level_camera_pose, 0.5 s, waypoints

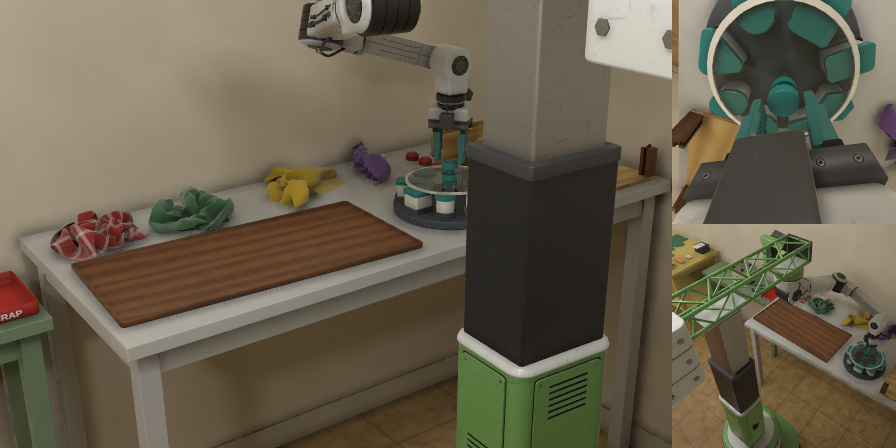R 253 673 2133, 0 100 0, -94 0 35, 47. Base. Camera 810, -1 37 93, 100 3 0
R563668783500600500406500535047 B500500500

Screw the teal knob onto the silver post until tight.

R560649775500600500401500517047
